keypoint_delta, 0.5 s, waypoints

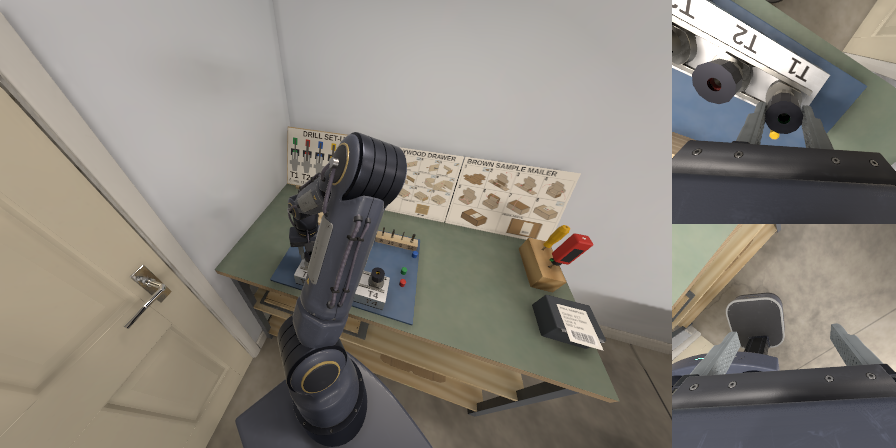R 502 401 -57, 0 100 0, 59 0 -80, 110. L -89 619 470, 0 100 0, -100 0 -9, 41. Base. Head 54 45. Camera 1597, 0 71 71, 100 0 0

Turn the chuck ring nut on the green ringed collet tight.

R499500499501500501501500501 L498501500553499523453499476 B500500500 E499500
